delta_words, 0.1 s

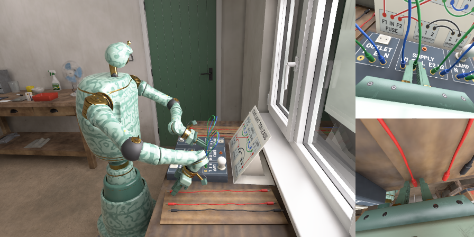R -64 693 821, -57 82 4, -7 0 -100, 26. L 122 639 1135, 81 57 -13, -16 0 -99, 11. Base. Camera 717, -2 37 93, 100 7 0

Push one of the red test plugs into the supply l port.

R right 1 tipaway 0 close 8 L down 10 tipaway 0 close 11 B500500500
